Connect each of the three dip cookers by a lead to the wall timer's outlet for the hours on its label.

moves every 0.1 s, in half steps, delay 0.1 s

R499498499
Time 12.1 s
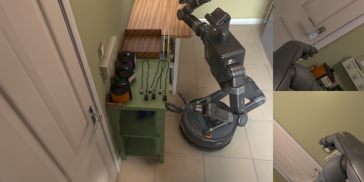C547 R571680616471493405409473530096t515488623i521606624m504606625r487607622l472604602e577748697 L533763474430484570571502571096t515512623i521394624m504394625r487393622l472396602e643821473

B501502500
B502509500
B504518500
B506527500
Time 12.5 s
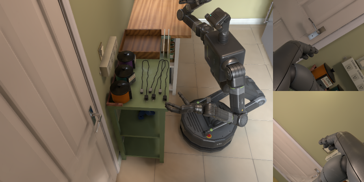C547 R571680615471493405409473530096t515488623i521606624m504606625r487607622l472604602e577748695 L533763473430485570571503571096t515512623i521394624m504394625r487393622l472396602e643821472

L498502490 B508535500
B510543500
B512550500
B514556500
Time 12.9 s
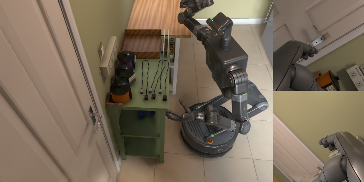C547 R570680598471493405409473530096t515488623i521606624m504606625r487607622l472604602e577748681 L532763456430484570571502571096t515512623i521394624m504394625r487393622l472396602e642821458

B515561500
B515565500
B515567500
B516569500
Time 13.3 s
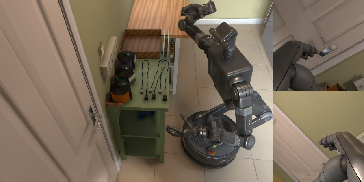C547 R569680570471493405409473530096t515488623i521606624m504606625r487607622l472604602e576748655 L531763429430484570571502571096t515512623i521394624m504394625r487393622l472396602e641821432

B517570500
L499500499 B517570500
B516568500
B515565500
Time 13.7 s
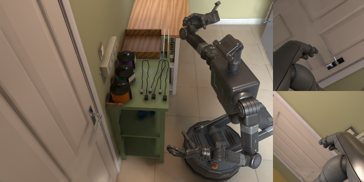C547 R567680540471493405409473530096t515488623i521606624m504606625r487607622l472604602e574748625 L529763399430484570571502571096t515512623i521394624m504394625r487393622l472396602e639821402

B514560500
B513557500
B512551500
R500500500 B510542500
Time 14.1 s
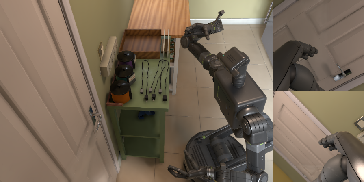C547 R566679514471494405409473530096t515488623i521606624m504606625r487607622l472604602e573748598 L528763372430484570571502571096t515512623i521394624m504394625r487393622l472396602e638821375

B509535500
B506527500
B504519500
B502510500
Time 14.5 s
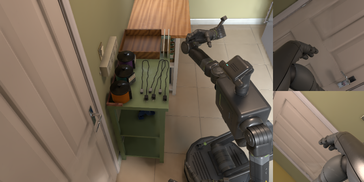C547 R566680499471494405409473530096t515488623i521606624m504606625r487607622l472604602e572748582 L527763358430484570571502571096t515512623i521394624m504394625r487393622l472396602e638821359

hold
hold
hold
hold
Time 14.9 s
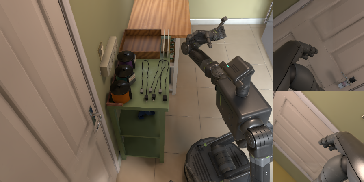C547 R566680499471493405409473530096t515488623i521606624m504606625r487607622l472604602e572748579 L527763357430484570571502571096t515512623i521394624m504394625r487393622l472396602e638821356

hold
L500498497
R501490499e509492503 L500488500e503490497
R504476501e517480505 L501472501e504474496
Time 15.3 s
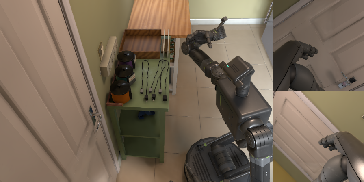C547 R566680498471493405409473530096t515488623i521606624m504606625r487607622l472604602e572748580 L528763357430484570571502571096t515512623i521394624m504394625r487393622l472396602e638821356

R507458501e518466504 L503456500499500501500e507456496
R506448500499500501500e523456505 L503448500e506448497
R501438499e534448511 L501440499e500444494
R499444499e527450507 L499446499e501446496
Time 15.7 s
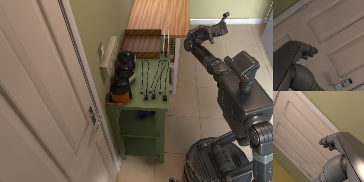C547 R567671499471493405409472530096t515488623i521606624m504606625r487607622l472604602e576742581 L528754357430484570571503571096t515512623i521394624m504394625r487393622l472396602e638814355

R499446499e518450504 L499446499e501446496
R496452499e507456498 L497454500e503448500
R496452499e506454500 L496454499e503448500
R496454499e503456497 L496456499e504448501
